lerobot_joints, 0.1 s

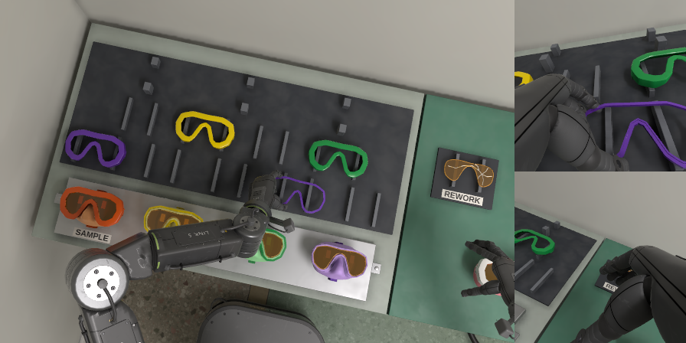R joints 128 83 -109 109 -75 62 -146, 483 -319 190, -1 46 -89, 100 3 0, 81, tips 12 -9 104, 18 87 105, 3 88 106, -10 88 102, -23 85 88. L joints 112 33 -125 110 49 -47 130, 575 68 33, 15 -46 -88, -94 -34 2, 40, tips 12 -2 105, 13 -73 105, 5 -37 57, -8 -34 51, -17 -33 46. Torso joints 551. Base. Camera 446 114 1146, 14 2 -99, 21 -98 1
{"right_j1.pos": 127.7, "right_j2.pos": 83.5, "right_j3.pos": -108.6, "right_j4.pos": 109.5, "right_j5.pos": -74.8, "right_j6.pos": 62.0, "right_j7.pos": -146.0, "right_grip.pos": 100, "right_thumb_x.pos": 12.3, "right_thumb_y.pos": -8.7, "right_thumb_z.pos": 103.8, "right_index_x.pos": 17.6, "right_index_y.pos": 87.1, "right_index_z.pos": 104.9, "right_middle_x.pos": 3.3, "right_middle_y.pos": 87.7, "right_middle_z.pos": 105.5, "right_ring_x.pos": -10.4, "right_ring_y.pos": 88.2, "right_ring_z.pos": 102.3, "right_little_x.pos": -23.1, "right_little_y.pos": 84.6, "right_little_z.pos": 87.6, "left_j1.pos": 112.2, "left_j2.pos": 33.2, "left_j3.pos": -125.5, "left_j4.pos": 109.5, "left_j5.pos": 49.1, "left_j6.pos": -46.6, "left_j7.pos": 129.7, "left_grip.pos": 50, "left_thumb_x.pos": 12.5, "left_thumb_y.pos": -2.0, "left_thumb_z.pos": 104.5, "left_index_x.pos": 12.9, "left_index_y.pos": -72.9, "left_index_z.pos": 105.2, "left_middle_x.pos": 5.4, "left_middle_y.pos": -36.8, "left_middle_z.pos": 56.9, "left_ring_x.pos": -8.4, "left_ring_y.pos": -33.5, "left_ring_z.pos": 51.5, "left_little_x.pos": -17.4, "left_little_y.pos": -32.9, "left_little_z.pos": 46.4, "t1.pos": 551.1, "forward.pos": 0.0, "left.pos": 0.0, "turn_left.pos": 0.0}

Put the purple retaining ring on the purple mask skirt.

{"right_j1.pos": 127.7, "right_j2.pos": 83.6, "right_j3.pos": -108.6, "right_j4.pos": 109.5, "right_j5.pos": -74.8, "right_j6.pos": 62.0, "right_j7.pos": -146.0, "right_grip.pos": 100, "right_thumb_x.pos": 12.1, "right_thumb_y.pos": -8.7, "right_thumb_z.pos": 103.5, "right_index_x.pos": 17.5, "right_index_y.pos": 86.5, "right_index_z.pos": 104.7, "right_middle_x.pos": 3.4, "right_middle_y.pos": 87.9, "right_middle_z.pos": 105.5, "right_ring_x.pos": -10.3, "right_ring_y.pos": 88.6, "right_ring_z.pos": 102.3, "right_little_x.pos": -23.5, "right_little_y.pos": 86.3, "right_little_z.pos": 86.5, "left_j1.pos": 116.9, "left_j2.pos": 32.2, "left_j3.pos": -123.3, "left_j4.pos": 113.9, "left_j5.pos": 54.1, "left_j6.pos": -50.8, "left_j7.pos": 130.3, "left_grip.pos": 31, "left_thumb_x.pos": 12.9, "left_thumb_y.pos": -14.6, "left_thumb_z.pos": 104.6, "left_index_x.pos": 13.1, "left_index_y.pos": -60.5, "left_index_z.pos": 104.3, "left_middle_x.pos": 5.4, "left_middle_y.pos": -36.8, "left_middle_z.pos": 55.3, "left_ring_x.pos": -8.4, "left_ring_y.pos": -33.5, "left_ring_z.pos": 49.5, "left_little_x.pos": -17.4, "left_little_y.pos": -32.9, "left_little_z.pos": 44.4, "t1.pos": 551.5, "forward.pos": 0.0, "left.pos": 0.0, "turn_left.pos": 0.0}
